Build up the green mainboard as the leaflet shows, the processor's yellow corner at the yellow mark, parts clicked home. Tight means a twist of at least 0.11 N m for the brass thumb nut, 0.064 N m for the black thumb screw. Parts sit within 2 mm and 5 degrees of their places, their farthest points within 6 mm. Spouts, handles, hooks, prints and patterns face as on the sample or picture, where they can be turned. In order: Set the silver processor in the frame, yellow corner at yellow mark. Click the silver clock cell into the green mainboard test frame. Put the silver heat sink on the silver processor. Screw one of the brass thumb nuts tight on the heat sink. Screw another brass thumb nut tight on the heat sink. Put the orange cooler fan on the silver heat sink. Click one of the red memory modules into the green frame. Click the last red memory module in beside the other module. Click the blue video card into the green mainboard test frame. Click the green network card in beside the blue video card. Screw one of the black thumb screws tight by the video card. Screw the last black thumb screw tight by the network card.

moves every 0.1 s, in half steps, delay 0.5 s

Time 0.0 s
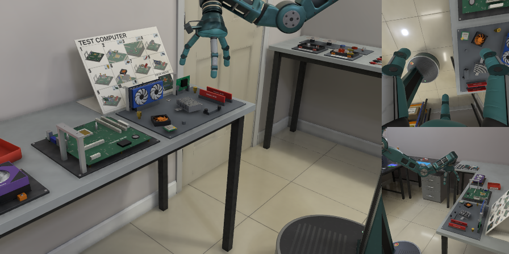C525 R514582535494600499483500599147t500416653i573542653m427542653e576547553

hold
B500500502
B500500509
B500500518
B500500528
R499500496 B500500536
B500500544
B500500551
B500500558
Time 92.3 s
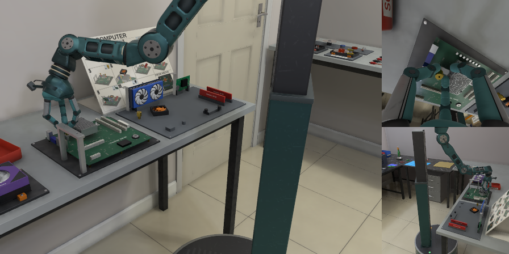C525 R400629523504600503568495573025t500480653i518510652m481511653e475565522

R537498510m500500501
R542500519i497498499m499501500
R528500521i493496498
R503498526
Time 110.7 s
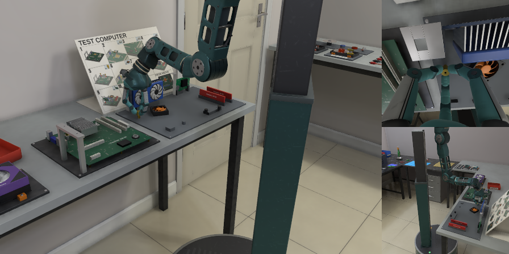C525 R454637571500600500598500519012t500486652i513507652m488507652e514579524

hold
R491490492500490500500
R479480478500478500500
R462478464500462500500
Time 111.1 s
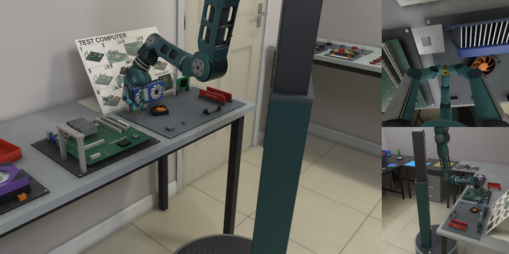C525 R454634571500600500598500519012t500486652i513507652m488507652e514579524

R449478451500450500500
R442480444499442498500
R440482441499438498500
R440484441498438501500
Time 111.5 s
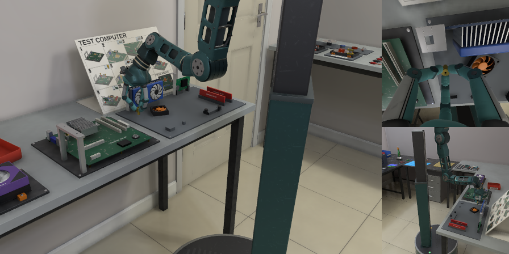C525 R453633570500600500598500522012t500486652i513507652m488507652e514579524

R441486442498440501500
R442486444499442498500
R446488448499446498500
R457494458498456501500
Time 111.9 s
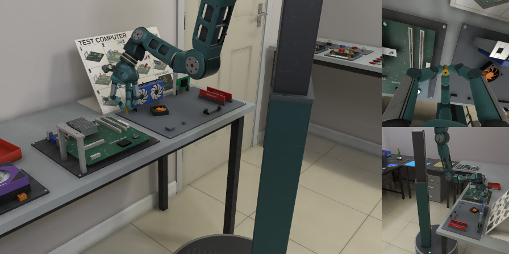C525 R443628560500600501584499554012t500486652i513507652m488507652e507578527

R469498469498468501500
R479502481498480501500
R488504489500488500500
R496508495500494500500
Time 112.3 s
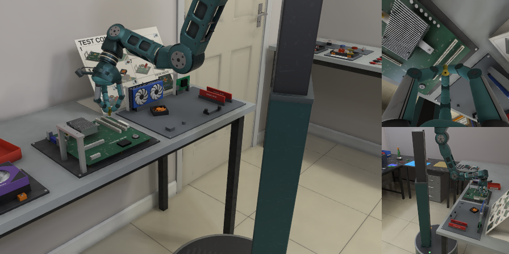C525 R430625547500600501550499586012t500486652i513507652m488507652e495574529

R499508498
hold
hold
hold
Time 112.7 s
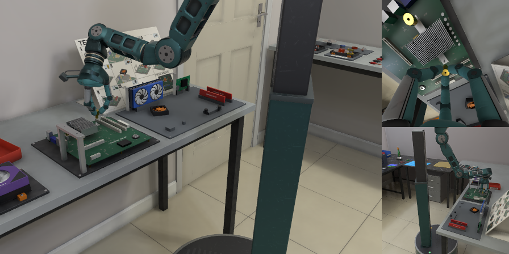C525 R422624540500600500526500597012t500486652i513507652m488507652e487570530

hold
hold
R500502500
R500506500
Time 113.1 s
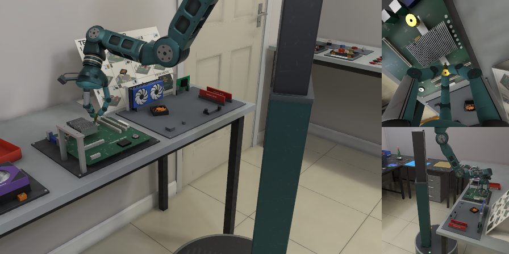C525 R421626539500600500523500597012t500486652i513507652m488507652e486570530

R498510501
R498510501
R500508500
R500508500
R500510500
R500510500
R500508500
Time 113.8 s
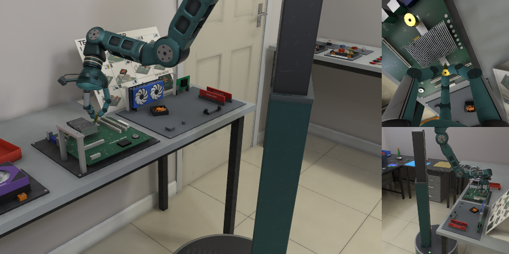C525 R421627539500600500523500597012t500486652i513507652m488507652e486570530

hold
R498500501
hold
Ri488492494m513491492
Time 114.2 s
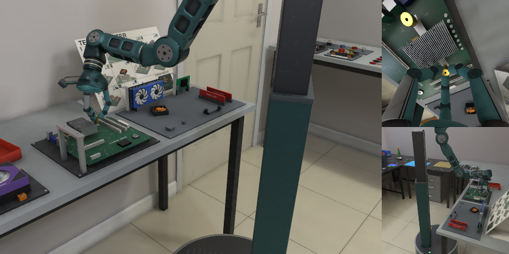C525 R421629539500600500524500597012t500485652i513507652m488507652e486570530

R500502500
hold
hold
R498502501500504500500
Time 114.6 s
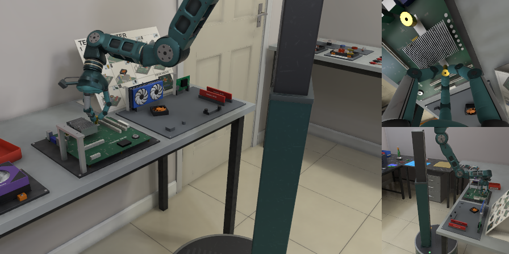C525 R421629539500600500523500597012t500486652i512507652m488507652e486570530

R500502500500528500500
R500502500500554500500
R500504500500566500500
R498504501500568500500
